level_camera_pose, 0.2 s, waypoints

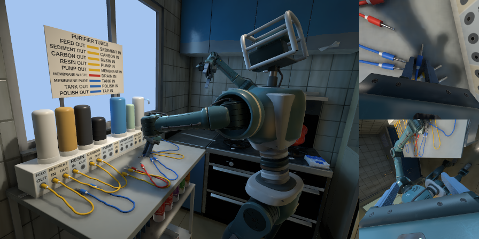R 159 -7 1117, -28 69 -67, 23 72 65, 110. L -174 415 943, -32 92 -23, -58 -1 81, 26. Base. Camera 431, 1 22 98, 100 -4 0
R540498529472569433523572565110 L457604486468592477442499581026 B500500500

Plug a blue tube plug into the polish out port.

L457604486468592478442499581000
